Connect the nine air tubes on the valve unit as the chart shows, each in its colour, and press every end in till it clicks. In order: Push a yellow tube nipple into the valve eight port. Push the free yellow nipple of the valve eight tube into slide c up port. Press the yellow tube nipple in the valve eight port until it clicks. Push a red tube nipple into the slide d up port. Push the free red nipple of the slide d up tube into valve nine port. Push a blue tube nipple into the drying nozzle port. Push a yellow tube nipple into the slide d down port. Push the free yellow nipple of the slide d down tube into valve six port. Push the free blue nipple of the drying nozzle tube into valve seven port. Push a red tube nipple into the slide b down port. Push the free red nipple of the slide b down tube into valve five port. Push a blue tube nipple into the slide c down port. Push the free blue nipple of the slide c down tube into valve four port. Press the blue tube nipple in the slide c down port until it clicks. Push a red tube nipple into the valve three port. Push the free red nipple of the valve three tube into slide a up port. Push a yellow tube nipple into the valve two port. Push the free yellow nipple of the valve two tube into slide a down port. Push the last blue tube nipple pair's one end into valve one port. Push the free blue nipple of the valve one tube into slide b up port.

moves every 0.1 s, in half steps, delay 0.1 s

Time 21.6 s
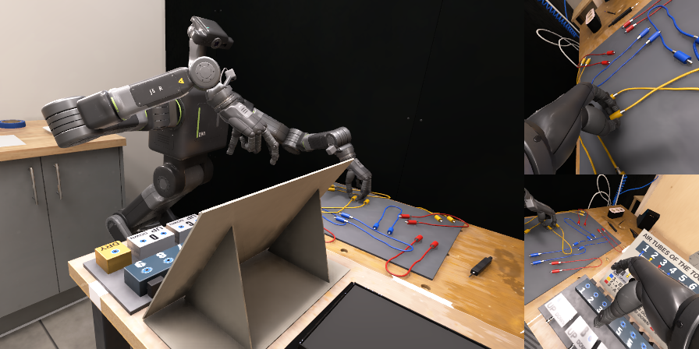C519 R499553445508597525595500469096t515488623i523606624m506606625r490540566l479539560e401537423 L595604519500600499418500557011t515468625i524442626m507441626r490460566l479461560e544576603

L500500502t501491497i499505498m499503498r500499498l500500498e504488504
Lt501487495i498508497m499505497r500500497l501500497e510474512
Lr500500497e514464516
Lm500506498r500500497l501499497e514462516
Rt500501500i500495501m500498500 L500498504r500500497e512462514
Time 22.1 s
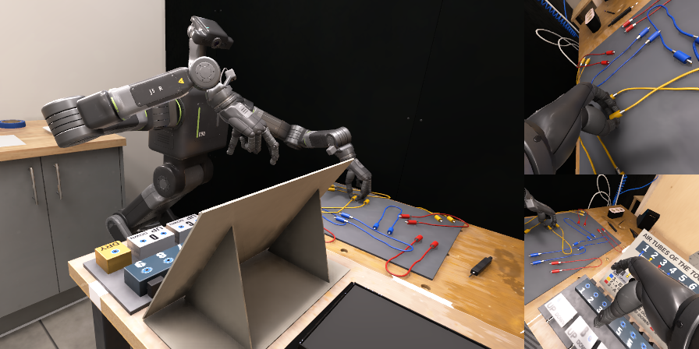C519 R499553445508597525595500469096t515488623i523606624m506606625r490540566l479539560e401537423 L595604519500600500418500557009t515466624i524443625m506442625r490460563l479461557e546572605

Rt500507501i500490501m500493500 L500472504e512462508
Rt500511501i500486501m500488500 L500440504500502498500t502487496r500500497l500500498e512462502
Rt500514501i501488500m500488500 L502408502504504496500
Rt500512500i501489500m500488500 L504392502508506492500
Rt500512500i500489500m500488500 L506386502512506490500r500499498l500499498
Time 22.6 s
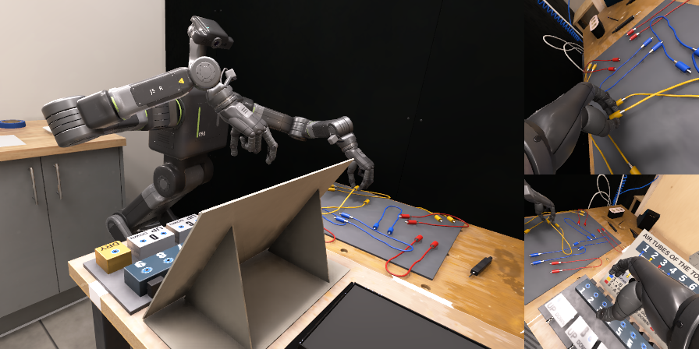C519 R499553445508597525595500469075t515501624i524589626m506593625r490540566l479539560e401537423 L596592519502600502418500558009t515466624i524443625m506442625r490460559l479460553e549562606

Rt500513500i500488500m500488500 L506386502512508488500
Rt500513500i500488500m500488500 L508386504514510488500
Rt500511500i500495500m500488500 L508388504514510488500i499507498r499499499l500499499
Rt500504500i500495500m501495500 L510386504514508488500e504428472
Rt500502500m501496500 L508388504514508488500e500426472
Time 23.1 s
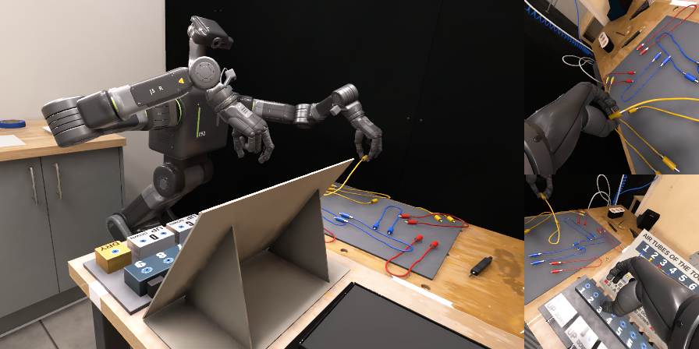C519 R499553445508597525595500469040t515519624i524574626m506574625r490540566l479539560e401537423 L598563520513598512423502564009t515466624i524443626m506442625r490458557l478458551e551547600

Rt500499500i500499500m500499500 L510388506516510486500r500499499e496428470
Rt500506499i499497499m500496499r500500499l500500499 L508388504516510486500e492430468
Rt500503500i500499500m500499500r500500499l501500500 L508390504514510486500e490430466
Rt500505499i500497499m500498499 L508390504514508486500e484432468
Rt500499500i500501500m500501500r500500501 L510392506514508486500e480428464
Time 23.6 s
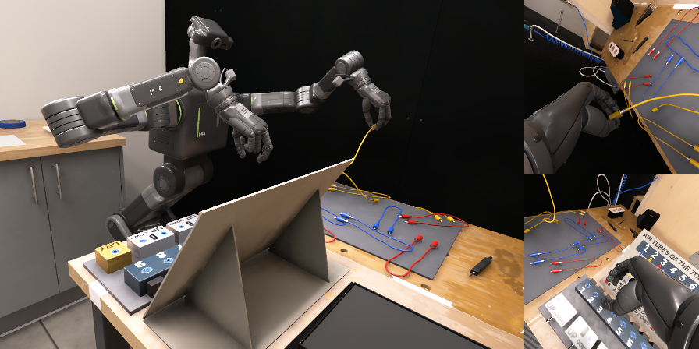C519 R499553445508597525595500469032t515523624i524570625m506571625r490540566l479539559e401537423 L601535521525594524429502570009t515466624i524443626m506442625r490458556l478458551e550529593

L508400506514508488500
L506414506512508490500
L506422504510508490500
L506432504508506490500
L504440506508504492500
